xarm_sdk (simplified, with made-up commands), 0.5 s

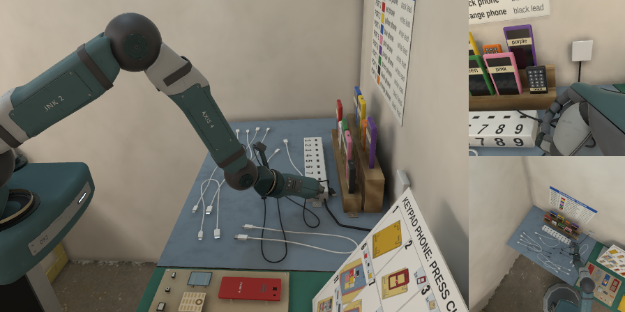R 627 348 50, 19 69 -69, 96 -26 0, 0, tips 18 36 105, 20 47 106, 6 45 63. Base. Camera 619 -487 606, -19 87 -46, 98 15 -11
arm.set_servo_cartesian([627.4, 348.2, 49.8, 179.8, -46.0, 74.8])
arm.set_gripper_position(0)
arm.move_thumb(17.6, 36.2, 105.1)
arm.move_index(20.1, 47.0, 106.2)
arm.move_middle(6.5, 44.7, 62.9)
base.move(0.0, 0.0, 0.0)

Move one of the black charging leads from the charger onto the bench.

arm.set_servo_cartesian([630.9, 366.9, 120.6, 179.6, -37.1, 81.3])
arm.move_thumb(17.8, 41.1, 103.0)
arm.move_index(21.2, 43.0, 103.2)
arm.move_middle(6.5, 44.6, 62.9)
